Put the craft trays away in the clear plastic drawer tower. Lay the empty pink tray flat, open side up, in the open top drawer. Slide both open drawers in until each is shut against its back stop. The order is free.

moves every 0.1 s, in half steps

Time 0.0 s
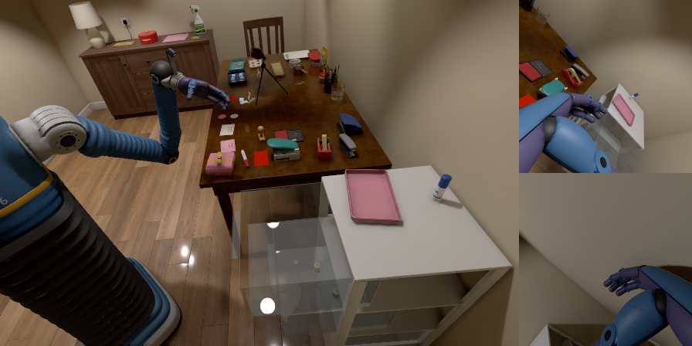C542 R423614253585513551549515414116t515473639i523611642m506611642r489611637e272684248 L447600456546512412423456454116t515527639i523389642m506389642r489389637e361696519

R496496500 L496496500
R496492500e498490496 L496492500
R496480500e489470485 L496482500e509496485
R496464500e485448479 L496468500e515486477
R496454498e483436481 L496456500e515474477
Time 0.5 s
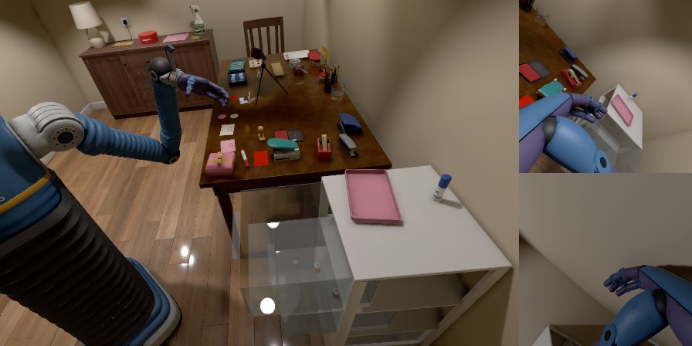C542 R422609253585513551549515414116t515473639i523611642m506611642r489611637e270678245 L447596456546511412423456454116t515527639i523389642m506389642r489389637e364694517

R496446500e485428483 L496446500500500498500e515464483
R496442500e487430483 L496442500e519460485
R498450500e491438488 L496448500e515462487
R498456500e492446494 L498454500e509464487
R496460500e490450497 L498458498e505466488
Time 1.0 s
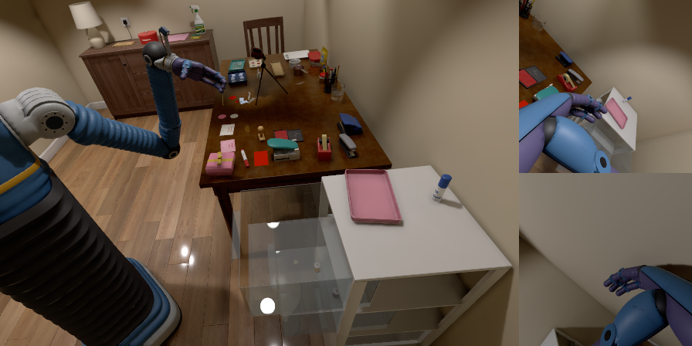C542 R422596254585513551549515414116t515473639i523611642m506611642r489611637e267660241 L447583456546511412422457454116t515527639i523389642m506389642r489389637e368683513

R496458498e492450496 L496456498e505464488
R498458498e494450496 L496456500e505464488
R498458500e494450496 L498456500e505464488
R498460500e494452498 L498460500e503466488
R496460500e494452498 L496460500e503466488
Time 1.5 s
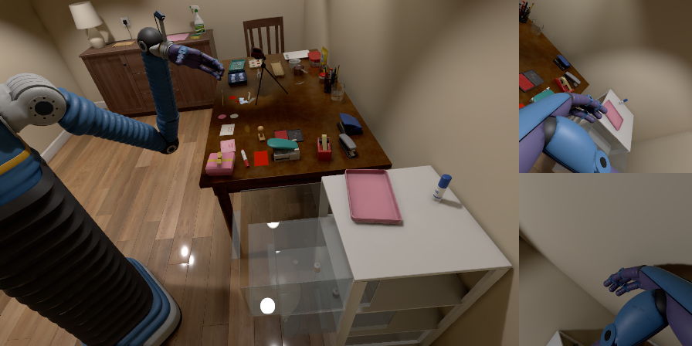C542 R423585254585513551549515414116t515473639i523611642m506611642r489611637e265647240 L447572456546511412422457454116t515527639i523389642m506389642r489389637e370673510

R496462500e494454496 L496460500e505466486
R496462498e494454496 L496460498e507468486
R496464498e494456496 L496462498e507470484
R496470500e494460498 L496468500e503474480
R498480500e492468500 L498478500500500502500e499484476
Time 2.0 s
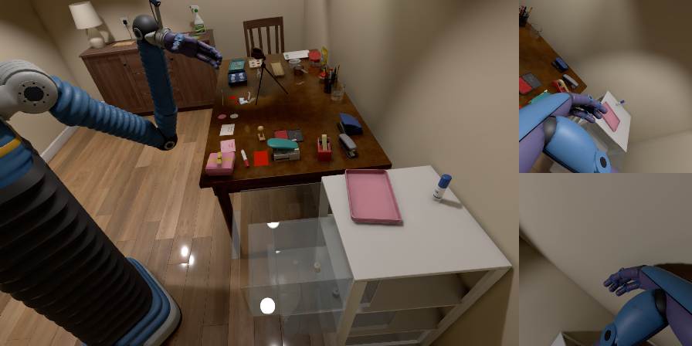C542 R423577253585513551549515414116t515473639i523611642m506611642r489611637e263635239 L447563456546511412422457454116t515527639i523389642m506389642r489389637e372665506

Re496484500 Le499496482
hold
hold
hold
hold
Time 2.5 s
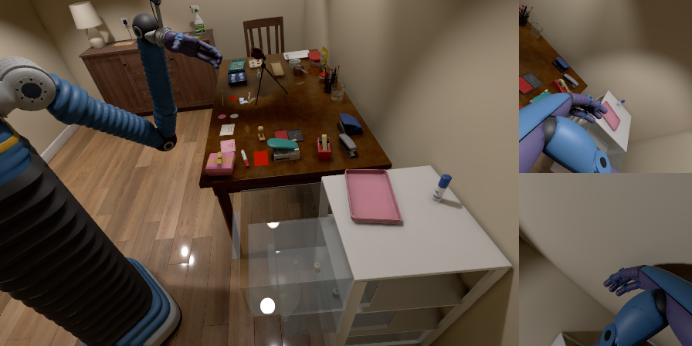C542 R423577253585514551549515414116t515473639i523611642m506611642r489611637e262632239 L448563456546511412423456454116t515527639i523389642m506389642r489389637e372664504

L516510491510502495500t500497501i500503500m500503500r500503500
L537528478520504493500t500494502i500507500m500507500r500507500
R496496500 L556544469528506490500t500492502i500510500m500510500r500510500
L566552464531506488500t500491501i500510500m500510500r500510500
L572556460533506486500t500491502i500510500m500510500r500510500
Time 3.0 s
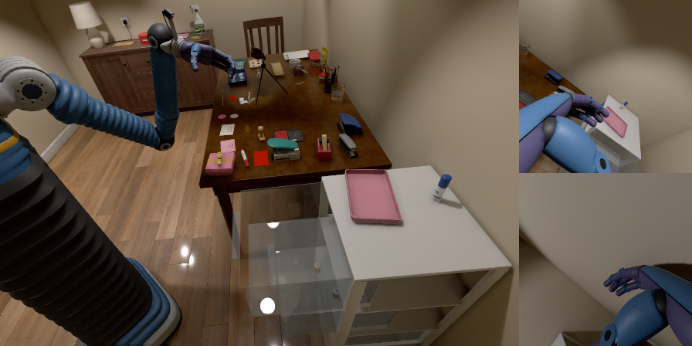C542 R423577253585514551549515414116t515473639i523611642m506611642r489611637e262632239 L461575449543527414417473451100t515516641i523401642m506401642r490400637e369665506

L574556458535506486500t500492502i500510500m500510500r500510500
L574558460535506486500t500489501i500511500m500511500r500511500
L572558460535506486500i500511500m500511500r500511500e501484522
L572556458533506486500i500511500m500511500r500511500e509478524
L574558458535508486500t500496500i500511500m500511500r500511500
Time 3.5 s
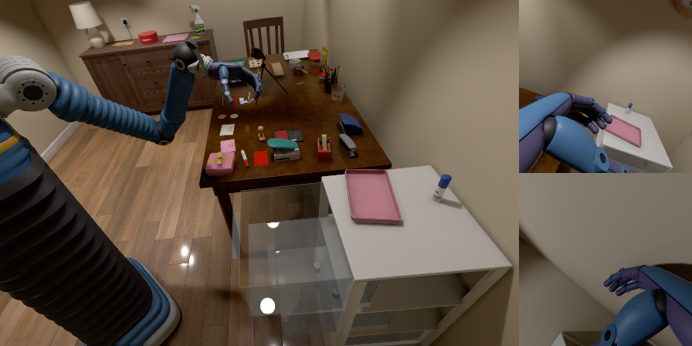C542 R423577253585514551549515414116t515473639i523611642m506611642r489611637e262632239 L481593438542548423412500452074t515507645i523418642m506418642r490418637e369661511

L574558458535508486500t500494498i500511500m500511500r500511500
L574558458535506486500t500492499i500511500m500511500r500511500
L574558456533506486500t500494500i500510500m500511500r500511500e533472512
L574558456533506486500t500493501i500505500m500505500r500505500e539468510
L574556458535506486500t500491501i500505500m500505500r500505500e542468506
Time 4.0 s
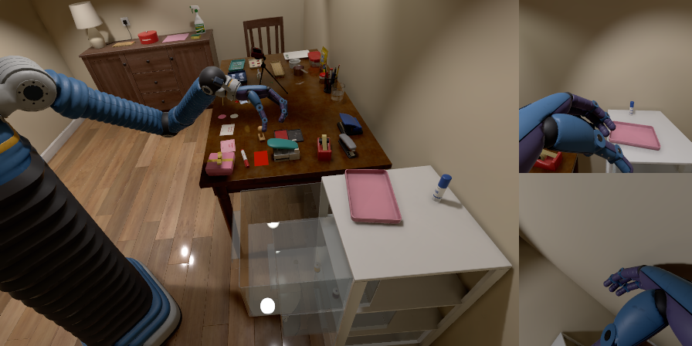C542 R423577253585514551549515414116t515473639i523611642m506611642r489611637e262633239 L502611427544566439411525463047t515495643i523433642m506433642r490432637e377653515

L574556458535506486500t499490501e548468499
L572558456535508486500t500489501r500502500e550470493
L572558456535508486500t500496501i500503500m500502500e551474487
L574558456535506484500t501485501i499509497m500505498e553474481
L574558456533506484500t500499500i500499500m500499500
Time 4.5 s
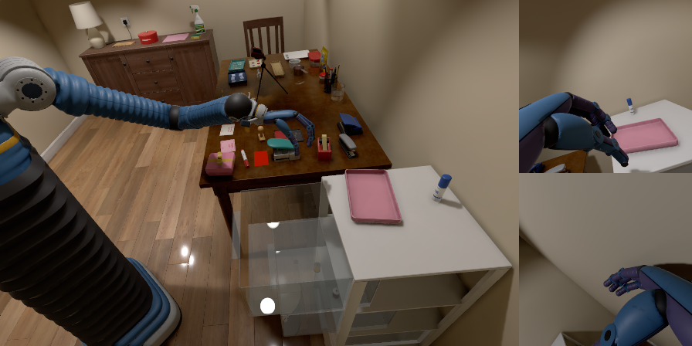C542 R423577253585514551549515414116t515473639i523611642m506611642r489611637e262633239 L523629416549577459413546481025t515479645i522441641m506438641r490435637e390645513

L572558456533508486500t500498500i500499500m500499500
L572558456535508486500t499504499i501495502m500497501
L572558456533506486500
L568554458531506486500
L554544467525506489500i500499500e538498454
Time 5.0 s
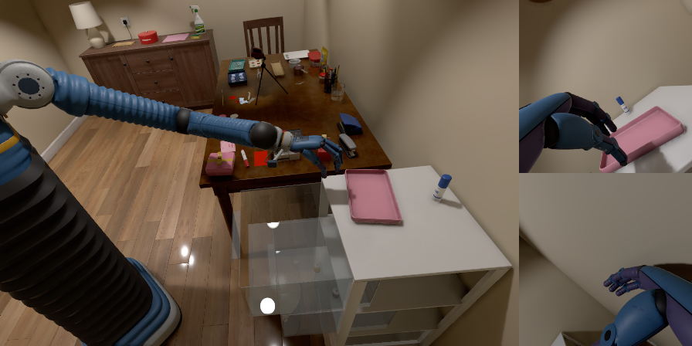C542 R423577253585514551549515414116t515473639i523611642m506611642r489611637e262632239 L542647405557580480419558502031t515482644i523436643m506436642r490435637e403643501

L539530476520504491500
L519510487510502495500
L504498496
hold
hold
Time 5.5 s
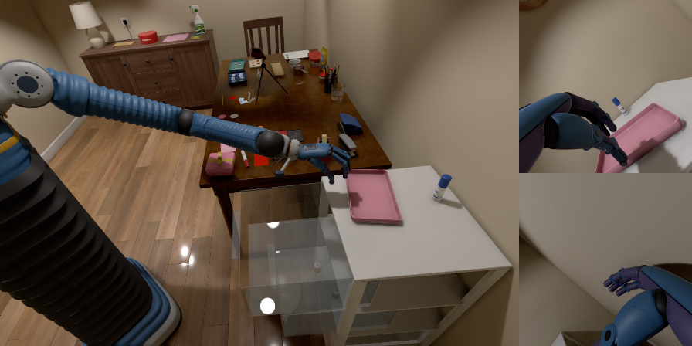C542 R422576253585513551549515414116t515473639i523611642m506611642r489611637e262632239 L546650403558580484420560507031t515482644i523436642m506436642r490435637e407642497

hold
L498496500
L496494500
L496492500
hold
hold
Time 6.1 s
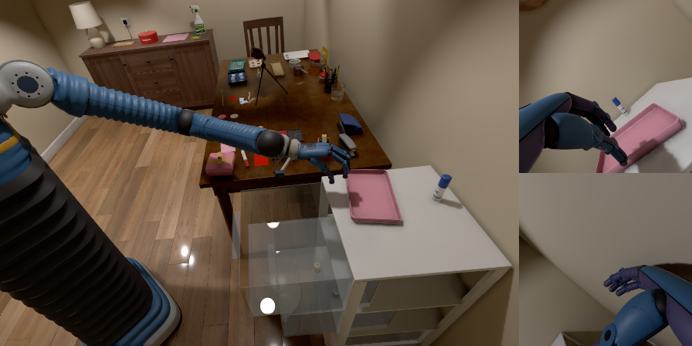C542 R423577253585513551549515414116t515473639i523611642m506611642r489611637e262632239 L546650403558580484420560507031t515482644i523436642m506436642r490435637e407642497

hold
L512506497500500502500
L528520492500500504500t500498500i500502500m500502500r500502500
L539534490500500506500t500495500i500506500m500505500r500505500
L541540490502500506500t500495500r500505500
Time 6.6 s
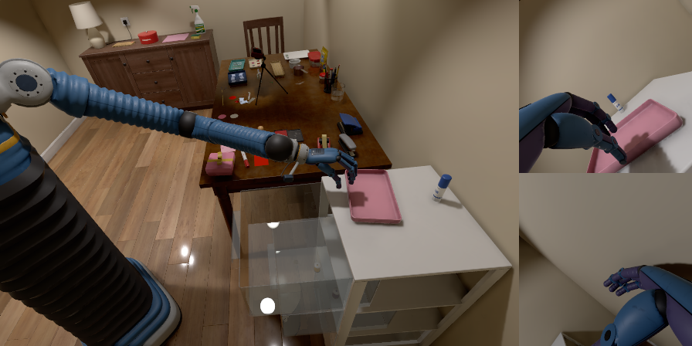C542 R423577253585514551549515414116t515473639i523611642m506611642r489611637e262632239 L553656402555582484418557508025t515479644i523439643m506439642r490438637e410642492

L530540494502500506500t500499500i500501500m500501500r500504500
L514536497500500506500t500493500i499504498m500502499r500506500
L504526500t500499500i500502500m500501500r500501500
L500516500500500502500t500496500i500505500m500505500r500503500
L498508500t500496500r500505500
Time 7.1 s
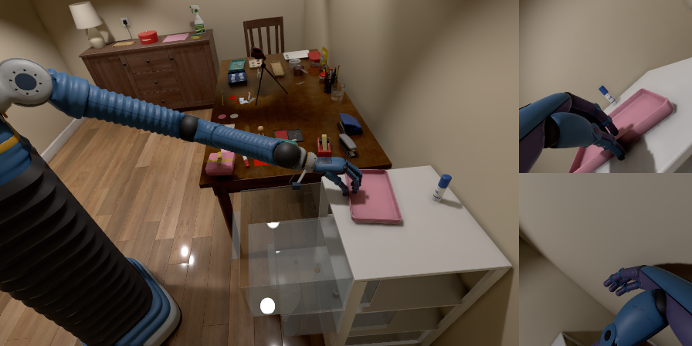C542 R422576253585513551549515414116t515473639i523611642m506611642r489611637e262632239 L556664401552584485416554508015t515473644i523444642m506443642r490443638e412643487

L498506500i500505500m500505500r500505500
Lt500496499i500505500m500505500r500505500
Lt500496499i500505500m500505500r500505500
Lt500501500i500505500m500505500r500501500
L498496500t500503500i500501500m500505500r500500499
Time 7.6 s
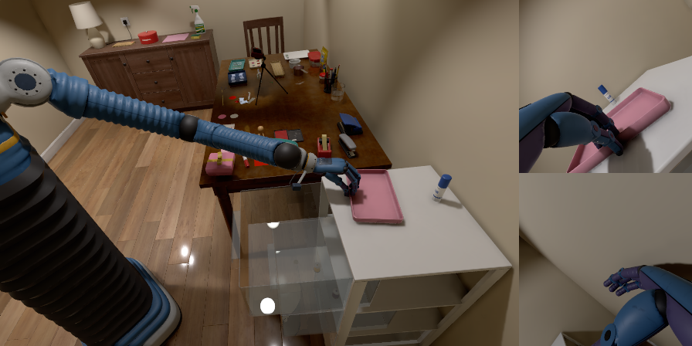C542 R423577253585514551549515414116t515473639i523611642m506611642r489611637e262632239 L556665401552584485416553508004t515468644i524450643m506450642r490448638e412643487

L496484500t500494500i499503498m500501499r500503499
L496468500t501483498i498507496m500502498r500503499e510486503
L496446500t502472497i497511495m500503497r500503499e516476507
L492430500500500500500t502473496i497513494m500505497r500504498
L478422499t502475496i497514494m500506497
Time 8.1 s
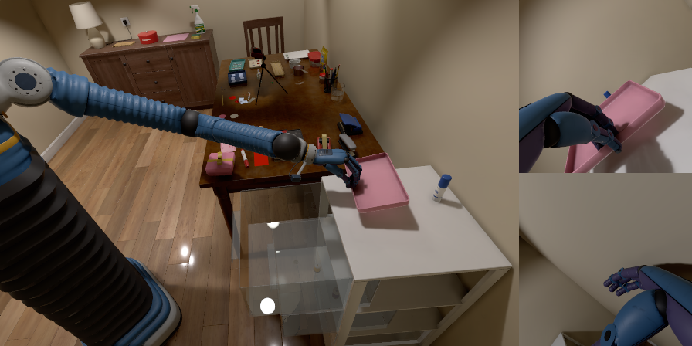C542 R423577253585514551549515414116t515473639i523611642m506611642r489611637e262632239 L555654401552584485416553508000t515464644i522450642m506450641r489450637e414639489

L466420498m500507497
L458432496
L460450498
L474470499
hold
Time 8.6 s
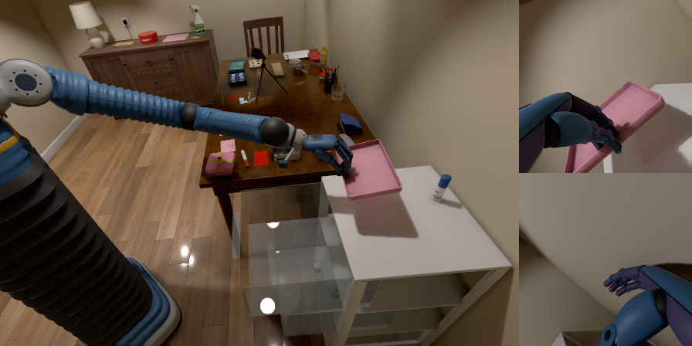C542 R422576253585513551549515414116t515473639i523611642m506611642r489611637e262632239 L547642401552584485416553508000t515465644i522451642m506451641r489450637e413635495

hold
hold
L472496494500504500500e497496510
L443496485500506502500e487496525
L417496479500510504500
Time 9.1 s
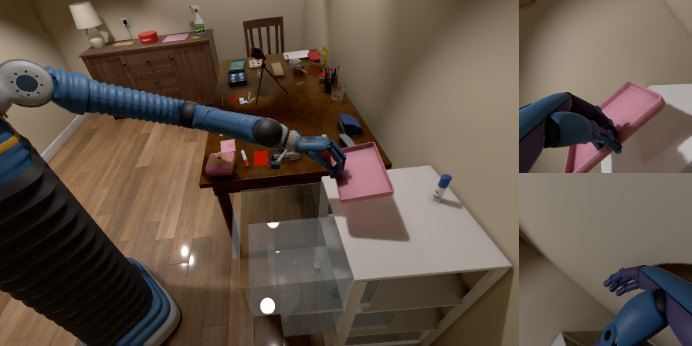C542 R423577253585514551549515414116t515473639i523611642m506611642r489611637e262632239 L542642399551585484415553510000t515465644i522451642m506451641r489450637e412634499

L402500473502514506500
L396500470502514506500
L396502470500514506500
L396502470500514506500e478494533
L396502470502514506500e482490531
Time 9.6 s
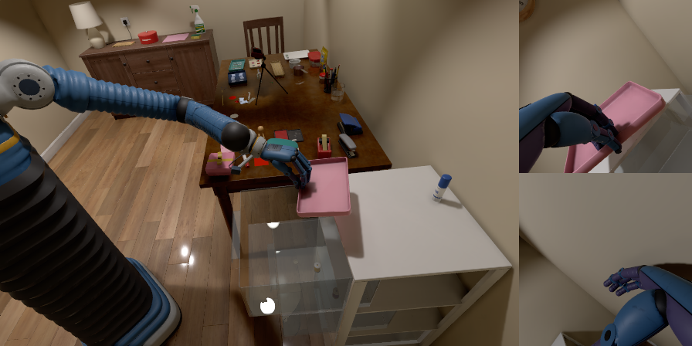C542 R423577253585513551549515414116t515473639i523611642m506611642r489611637e262632238 L512643391544587479415548522000t515465644i522451642m506451641r489451637e405634509

L396510470502514508500e483494525
L402522471503514512500
L423550478505512518500
L449576483507510522500
L475592489509506524500
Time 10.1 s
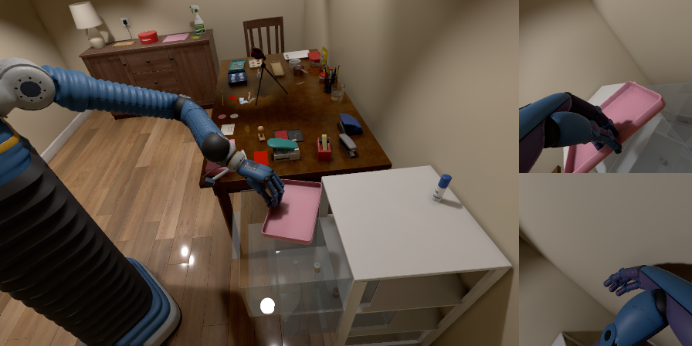C542 R422576253585513551549515414116t515473639i523611642m506611642r489611637e262632238 L492658385529594479412534533000t515465644i522451642m506451641r489451637e401634514

L494600494509504526500e509508481
L500602498509504526500
L502600500509502524500
L504598498509502524500
L506596498509502524500
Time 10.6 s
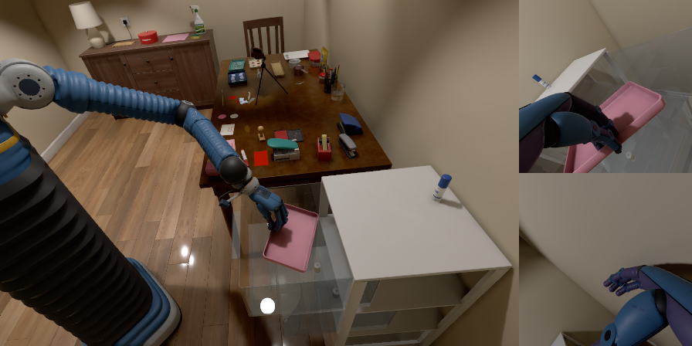C542 R423577254585514551549515414116t515473639i523611642m506611642r489611637e262632239 L492684385508599487408512537000t515465644i522451642m506451641r489451637e403637507

L514582499509502524500
L518570499509502522500
L524560501509502520500
L522556499507502518500
L520550499507502518500
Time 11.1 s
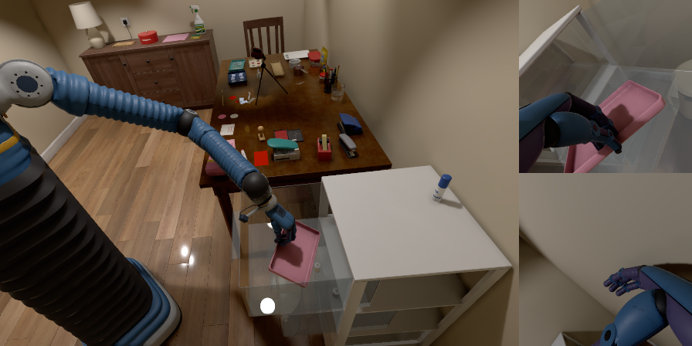C542 R423577253585514551549515414116t515473639i523611642m506611642r489611637e262632239 L496706385486599496409488539000t515465644i522451642m506451641r489450637e407642496

L516544499507502516500
L510538499507502514500t503475496i498513494
L506534502507500514500
L504528500507500512500
L502520498505500510500t502480497i498509496m499504498r500502499
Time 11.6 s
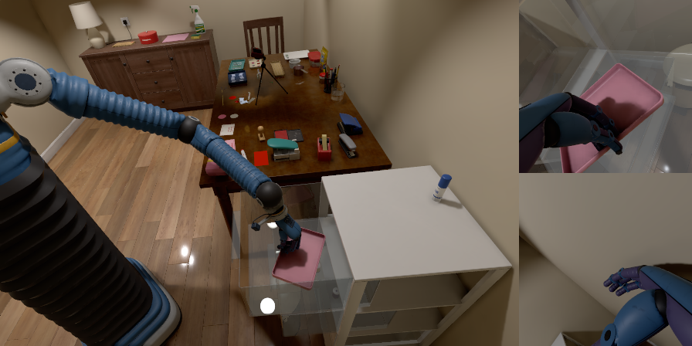C542 R423577253585514551549515414116t515473639i523611642m506611642r489611637e262632239 L498716385473596502412475539001t515467644i523451642m507450642r489450637e411645487

L500510500502500506500t500493500i499503499m500502500r500501500
L498502500t500499500i500499500m500501500r500499500
Lt500499500m501500500
Lt500499500i500499500m500499499r500499500
Lt500500501i500499500m500499499r500498500
Lt500502500i499497499m500497499r500496500
